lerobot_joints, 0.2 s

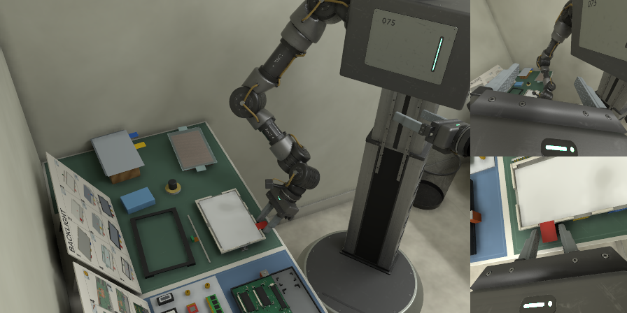R joints 31 30 -100 93 38 -84 -88, 427 -252 24, 51 -37 -77, -58 -81 0, 40. L joints 42 40 -23 126 -60 38 -129, 358 93 538, -35 -93 -9, -87 35 -35, 110. Torso joints 941. Base. Camera 1396 246 1244, -64 -40 -65, -53 85 -1
{"right_j1.pos": 30.9, "right_j2.pos": 30.2, "right_j3.pos": -100.3, "right_j4.pos": 92.9, "right_j5.pos": 37.9, "right_j6.pos": -83.6, "right_j7.pos": -87.6, "right_grip.pos": 36, "left_j1.pos": 42.3, "left_j2.pos": 39.9, "left_j3.pos": -23.3, "left_j4.pos": 126.3, "left_j5.pos": -60.1, "left_j6.pos": 38.0, "left_j7.pos": -129.5, "left_grip.pos": 100, "t1.pos": 941.1, "forward.pos": 0.0, "left.pos": 0.0, "turn_left.pos": 0.0}

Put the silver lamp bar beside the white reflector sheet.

{"right_j1.pos": 31.2, "right_j2.pos": 30.3, "right_j3.pos": -100.7, "right_j4.pos": 93.3, "right_j5.pos": 38.1, "right_j6.pos": -84.0, "right_j7.pos": -87.5, "right_grip.pos": 36, "left_j1.pos": 42.4, "left_j2.pos": 39.9, "left_j3.pos": -23.3, "left_j4.pos": 126.3, "left_j5.pos": -60.2, "left_j6.pos": 38.0, "left_j7.pos": -129.5, "left_grip.pos": 100, "t1.pos": 941.2, "forward.pos": 0.0, "left.pos": 0.0, "turn_left.pos": 0.0}
